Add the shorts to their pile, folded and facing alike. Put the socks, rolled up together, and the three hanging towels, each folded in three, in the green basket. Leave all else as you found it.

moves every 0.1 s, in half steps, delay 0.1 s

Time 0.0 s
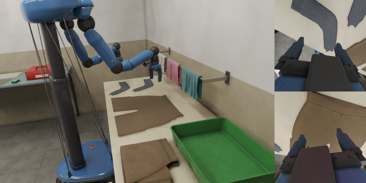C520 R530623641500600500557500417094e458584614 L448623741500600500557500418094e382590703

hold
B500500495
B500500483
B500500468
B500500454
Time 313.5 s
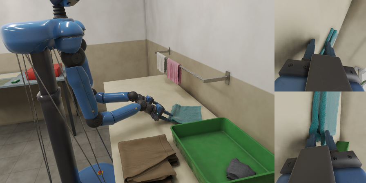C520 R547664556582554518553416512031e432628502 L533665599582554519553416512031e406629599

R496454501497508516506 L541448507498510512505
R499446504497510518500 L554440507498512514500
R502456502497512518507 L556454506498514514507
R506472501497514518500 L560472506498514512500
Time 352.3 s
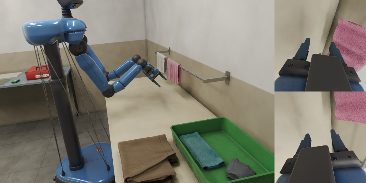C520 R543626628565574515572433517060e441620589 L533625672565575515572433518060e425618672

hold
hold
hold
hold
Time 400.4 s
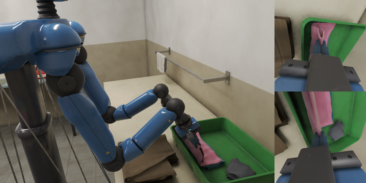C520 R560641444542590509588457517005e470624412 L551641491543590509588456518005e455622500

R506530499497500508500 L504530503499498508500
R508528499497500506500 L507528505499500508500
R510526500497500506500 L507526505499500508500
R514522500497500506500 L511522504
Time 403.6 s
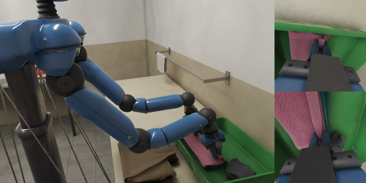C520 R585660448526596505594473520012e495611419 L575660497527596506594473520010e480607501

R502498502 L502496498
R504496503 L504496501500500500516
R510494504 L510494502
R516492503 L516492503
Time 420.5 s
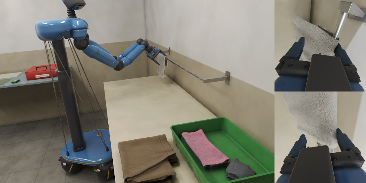C520 R556603724570570514569429514090e454595676 L547603769570570514569429515090e436600751

hold
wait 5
R502496502500500502482
R508492503500500502462
R514486502
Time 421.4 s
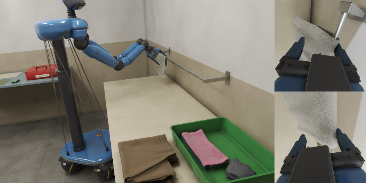C520 R556603725569571514569429514089e454594677 L546603769570570514569429515090e436600751

R518482503500500500460
R518480503
R518482503500500500460
R513486504500500500463
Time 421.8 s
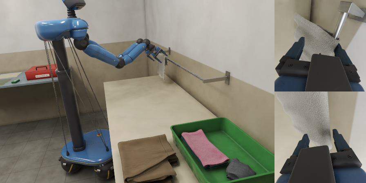C520 R560599725569571514570430514058e458589678 L547603769570570514569429515090e436600751

R508488503
R504494501
hold
hold
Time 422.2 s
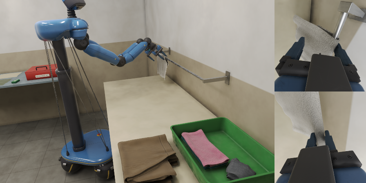C520 R562597725569571514570430514028e459587678 L546603769570570514569429515090e436600751

R498498500500500498490
R498498500500500500490
R498498500500500500490
R498498500500500500490
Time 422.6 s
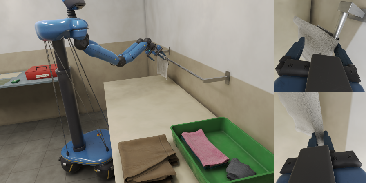C520 R562597725569571514570430514020e459587678 L547603769570570514569429515090e436600751

R498498500500500500490
hold
L498500500500500502482
L502496500
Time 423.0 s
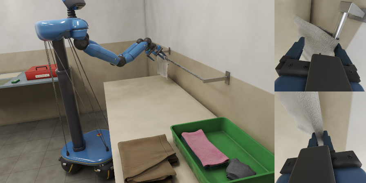C520 R562597725569571514570429514020e459587678 L547603769570570514569429515090e436600751

L506492501500500502462
L512486502
R496496499 L518482503500500500460
R494494499 L520480503500500500460
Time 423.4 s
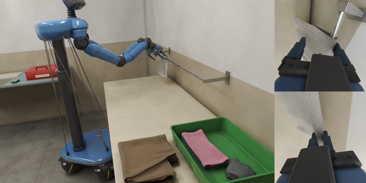C520 R562597725569571514570429514020e459587678 L549601769569571514569429515070e439597752

R492492499 L516482503500500500465
R488488498 L512484502
R486486498 L506490501500500500490
R484484497 L498494500500500500490
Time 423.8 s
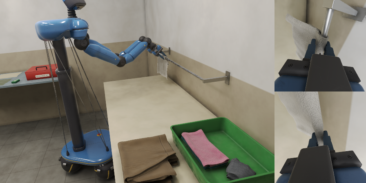C520 R562597725569571514570430514020e459588678 L553598770569571514569429515024e442593752

R482480497 L494494499500500500490
R480480497 L494494499500500498490
R480478499 L494494499500500498490
R480478499 L494494499500500500490
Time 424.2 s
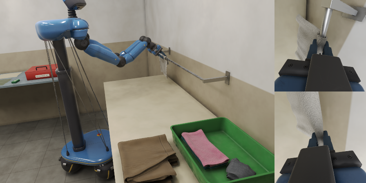C520 R561596725569571514570430514020e458588678 L553598770569571514569429514020e442593752

R480478499
R482482497
R490492496498500498493 L492492499
R498500498500500500494 L490492496500500500500
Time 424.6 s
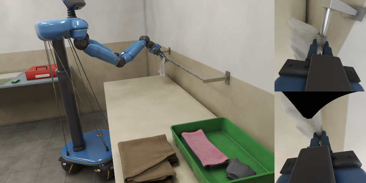C520 R558593725569571514570429514012e457589678 L553597770569571514569429514020e442593752

R498498500500500500494 L489488496
R496496499500500500495 L486486498
L484484497
L485484495
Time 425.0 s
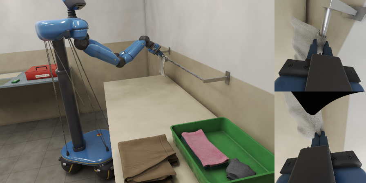C520 R557593725569571514570430514006e457589679 L553597770569571514569429514020e442593752

L483482495
L481480495
L481480495
L482484497
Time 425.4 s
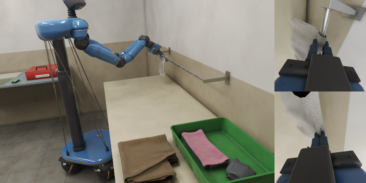C520 R557593725569571514570430514006e458589679 L551595770569571514569429514019e442594752

L490492498500500500493
L500498500500500500494
L500496500500500500494
L498496500500500500494
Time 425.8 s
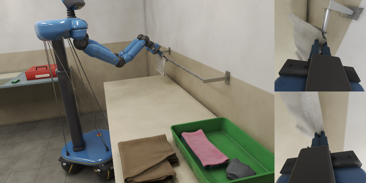C520 R557593725569571514570430514005e457589679 L549593769569571514569429514012e441595752

hold
hold
hold
hold
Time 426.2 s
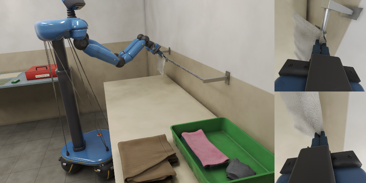C520 R557593725569571514570430514005e458589679 L548593769569571514569429514007e441595752

hold
hold
hold
hold
